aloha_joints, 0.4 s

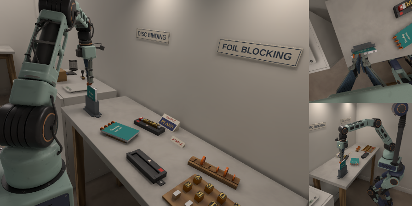R joints -55 35 7 67 -9 75 58, 358 501 193, 10 0 -100, 8 -100 0, 4. Torso joints 260. Base. Camera 13 -504 491, 59 72 -37, 80 -60 10
[-0.961, 0.610, 0.117, 1.171, -0.157, 1.313, 1.011, 0.03, 0.260, 0.000, 0.000, 0.000]

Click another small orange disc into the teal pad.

[-0.956, 0.618, 0.116, 1.202, -0.158, 1.275, 1.011, 0.00, 0.260, 0.000, 0.000, 0.000]
